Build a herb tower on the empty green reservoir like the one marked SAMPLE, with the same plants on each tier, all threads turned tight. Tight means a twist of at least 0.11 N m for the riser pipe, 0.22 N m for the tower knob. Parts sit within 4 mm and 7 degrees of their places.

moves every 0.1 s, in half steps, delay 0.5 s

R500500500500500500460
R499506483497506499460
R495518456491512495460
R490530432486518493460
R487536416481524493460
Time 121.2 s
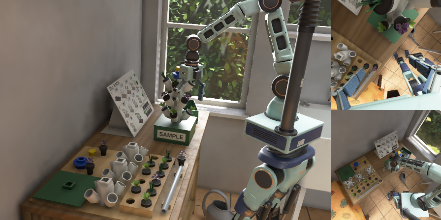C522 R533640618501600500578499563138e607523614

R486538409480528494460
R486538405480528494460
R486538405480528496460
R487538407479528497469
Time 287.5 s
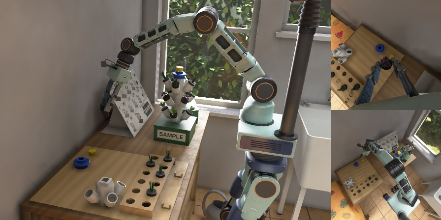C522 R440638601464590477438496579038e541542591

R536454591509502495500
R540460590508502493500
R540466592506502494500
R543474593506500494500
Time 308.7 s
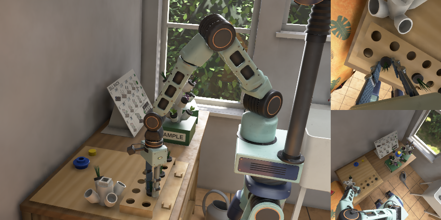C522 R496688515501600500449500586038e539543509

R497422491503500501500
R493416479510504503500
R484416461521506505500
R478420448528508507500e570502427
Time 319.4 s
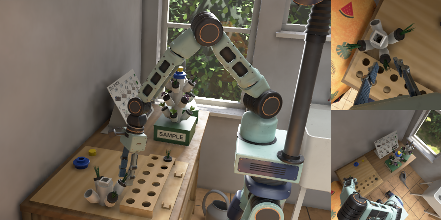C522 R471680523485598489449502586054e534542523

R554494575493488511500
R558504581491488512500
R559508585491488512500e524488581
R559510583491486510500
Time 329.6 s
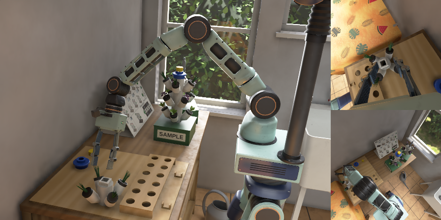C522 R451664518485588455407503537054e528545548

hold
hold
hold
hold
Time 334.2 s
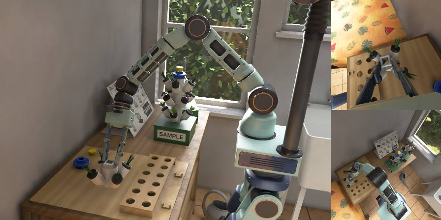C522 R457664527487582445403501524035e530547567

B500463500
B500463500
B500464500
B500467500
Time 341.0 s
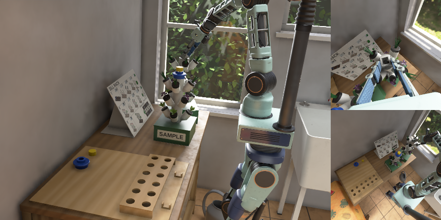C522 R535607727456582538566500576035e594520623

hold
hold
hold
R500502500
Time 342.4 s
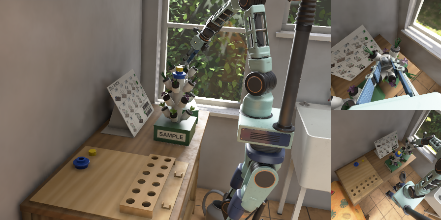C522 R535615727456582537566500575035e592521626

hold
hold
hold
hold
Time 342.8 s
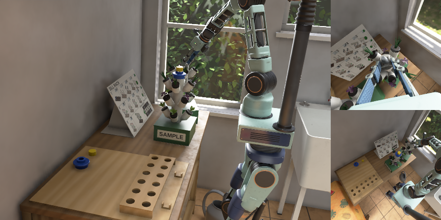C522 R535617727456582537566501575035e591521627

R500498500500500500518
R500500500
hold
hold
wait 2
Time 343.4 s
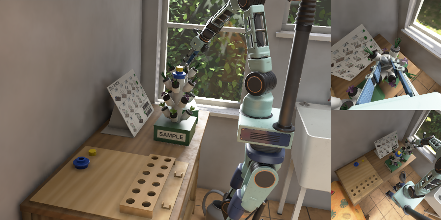C522 R535617727457582537566501575035e591521627

R511478490
R521456476
R513446459500496500500
R491452450498490501500
R458468440498484501500
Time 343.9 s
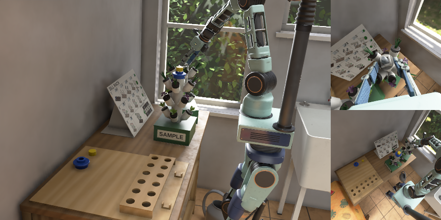C522 R535617728457582537566500575053e591521627

R436482433499480503500
R422492430499478503500
R416498430499476503500
R415500432497476503500
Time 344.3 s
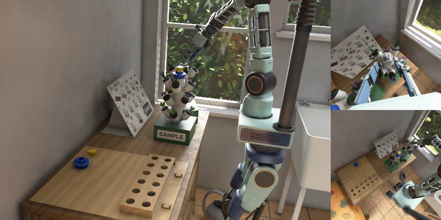C522 R538609723456582537565500576053e597519621

R414500430497476503500
R414498430497476503500
R416498430499476503500
R416498430499476503500
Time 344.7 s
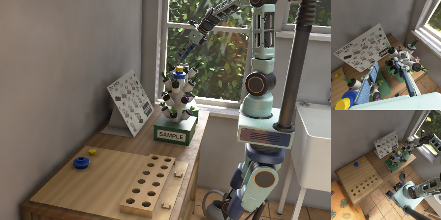C522 R525604708450581530554502584053e600518615

R414500428497476503500
R416502430497476503500
R418506429497476503500
R422510428499478503500
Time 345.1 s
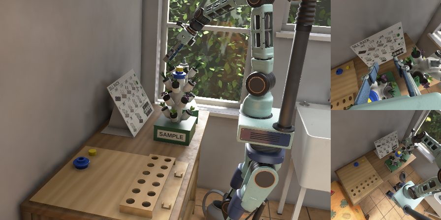C522 R507604693445581519538504593053e597518615

R422516423498478501500
R427522424498480501500
R428528421499480503500
R434534421499480503500
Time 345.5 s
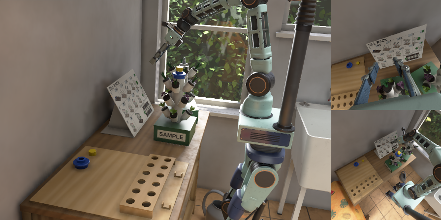C522 R488604678441580507520506598053e591519617

R439540422500482500500
R441546421500484500500
R445552420501484502500
R451556422501486502500
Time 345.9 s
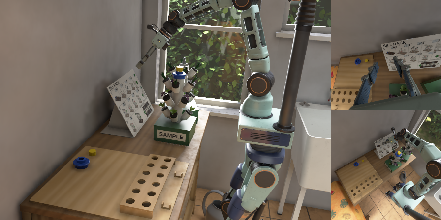C522 R471607662441580497504507600053e582522619

R456560422503488501500
R460566423502488499500
R465570423502488499500
R468570426503490501500
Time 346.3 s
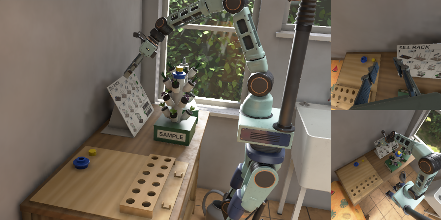C522 R457616645442580488490507599053e572526619

R468568426503490501500
R467570425502490499500
R468572426502490499500
R468572426503490501500
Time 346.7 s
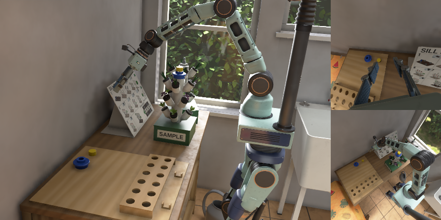C522 R447629627443581483480506598053e562531619

R469572424503490501500
R467572425503490501500e450550467
R468570426503490501500e453554461
R468572426504490501500e453560463
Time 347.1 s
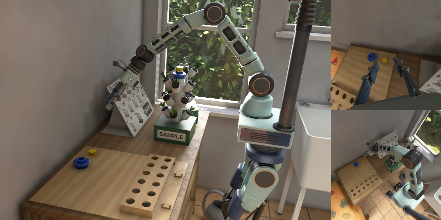C522 R440645611445581480473505596053e551539616

R469570428503492501500
R474560437502492499500
R481546452502494499500
R488524472
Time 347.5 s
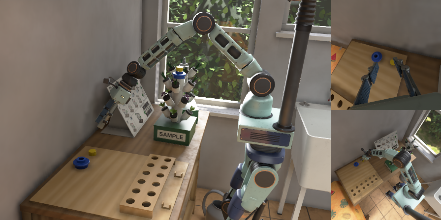C522 R433661595446581478465503594053e539549611

hold
hold
hold
hold
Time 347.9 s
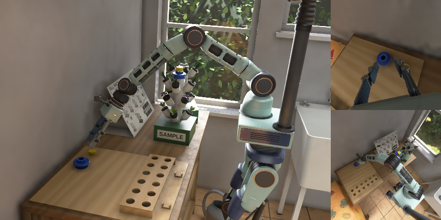C522 R426676580448582476459501591053e530562603

R490518495
R478534493
R473546488
R475542488
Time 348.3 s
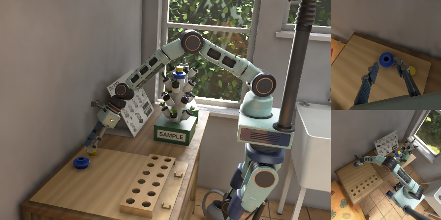C522 R425679576449582476458500591053e529566600

R480534490501498502500
R485522493
R492510496
hold
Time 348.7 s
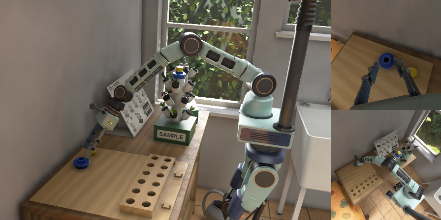C522 R423683575449582476458500591053e527570600

hold
hold
hold
R500500500498500501480
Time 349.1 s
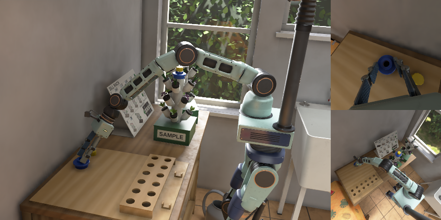C522 R418690573449582476457500590053e523579598

hold
R501500502500500500500
hold
hold
hold
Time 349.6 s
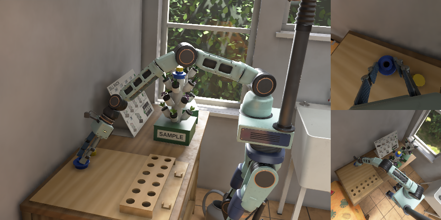C522 R418690573448582476457500590053e523579598

hold
hold
hold
hold
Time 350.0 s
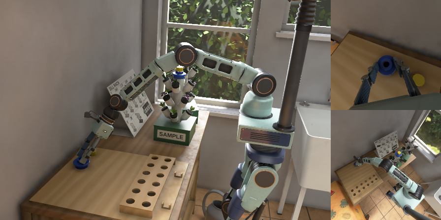C522 R418690573448582475457500590053e523579598

R500500500500500500490
hold
hold
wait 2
R501470504
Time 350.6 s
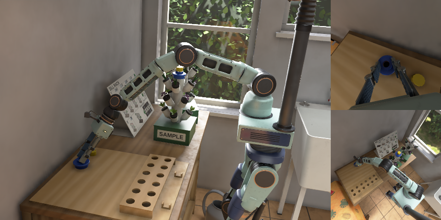C522 R418690573448582475457500590038e523579598

R506438511500502500500
R518420528500504500500
R530420543500504500500
R537424557499506498500
R543424568499506498500
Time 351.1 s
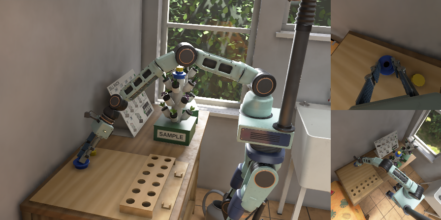C522 R418690573448582475457500590038e523579598

R548426570499506498500e549426525
R548426570500508500500e554430521
R548428570502508499500
R549428574501508497500
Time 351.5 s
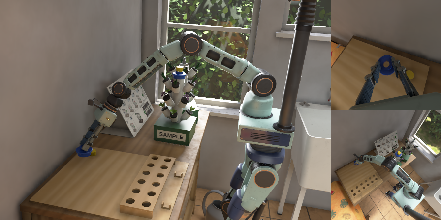C522 R422675578447582476459500591038e529566601

R549426574499506498500
R547428573499506498500
R546428571500508500500
R548428570500508500500
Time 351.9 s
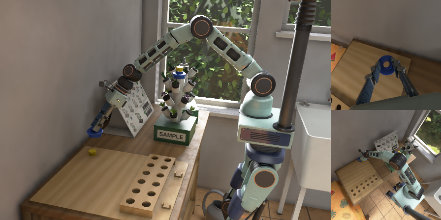C522 R431659593446581479464501593038e539549607

R548426572501508497500
R548426577501508497500
R548430572500508500500
R552432575500508500500
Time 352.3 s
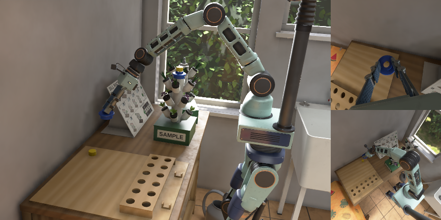C522 R442643608445582482469500595038e553537612

R554438575499506498500
R553440579499506498500
R556446582500508500500
R559450583500508500500
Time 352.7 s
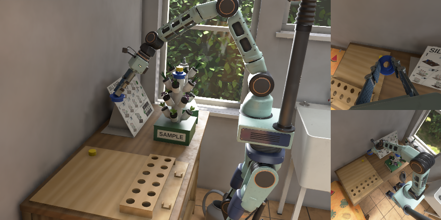C522 R452627624444582486475500597038e566528614

R561456583500508500500
R561460585502508499500
R561466585500508500500
R564470586500508500500
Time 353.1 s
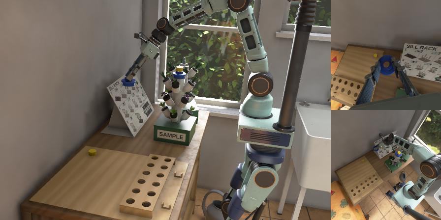C522 R464613640444582488480501598038e578523616

R566476587500508500500
R566480587500508500500
R568486586499506498500
R569490588501506497500
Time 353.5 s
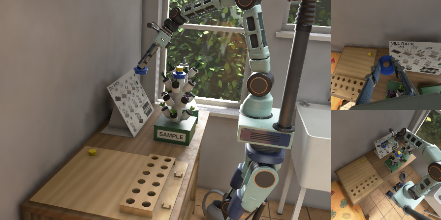C522 R478603658443582492486500599038e587520617

R569492588502508499500
R568492586500508500500
R571492588500508500500
R570492590500508500500
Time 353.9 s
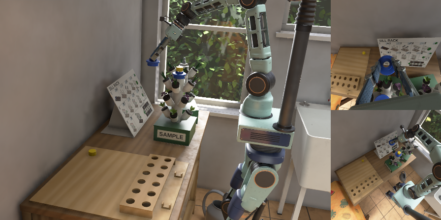C522 R492597677442581495492501600038e591520619

R569494588500506500500
R568494584502506499500
R557494573502506499500
R546494558500506500500e489512529
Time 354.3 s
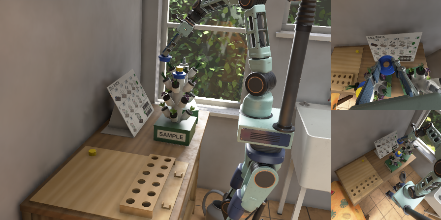C522 R505595694442582498496500600038e591521624

R526498531500504500500
R505500509
hold
R499498498
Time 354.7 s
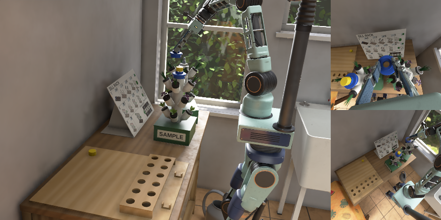C522 R522594715442582500502501600038e590523632

hold
hold
R513504519
R526508538
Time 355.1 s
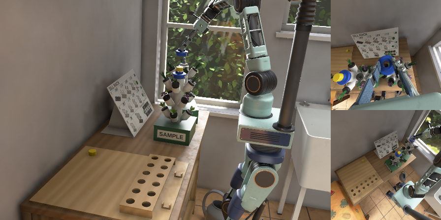C522 R528593723442582502504501600038e588525637

R526522538
R517534526
R508536510500502500500
R503536503
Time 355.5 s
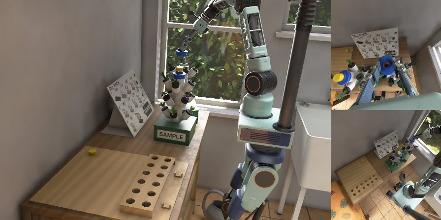C522 R529593723442582502505500600038e588525636

R500536500
R500536500
R500522500
R500506500
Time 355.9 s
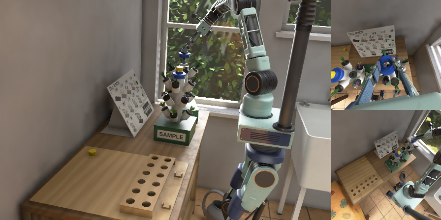C522 R533598730442582502505501600038e587528643

hold
hold
hold
hold
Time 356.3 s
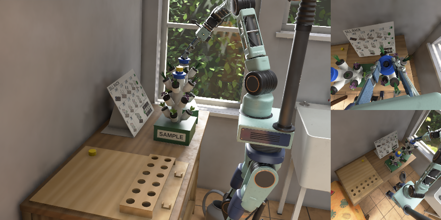C522 R533606730442582502505501600038e587529644

hold
R500502500
R500506500
R500510500
R500510500
R500510500
R499510498
R499512498
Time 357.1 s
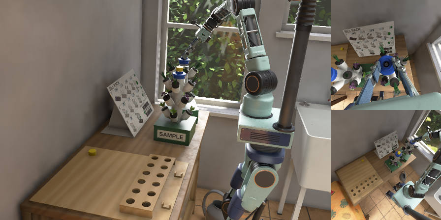C522 R533606730442582502505501600038e587529644

R500510500
R500508500
hold
R500500500
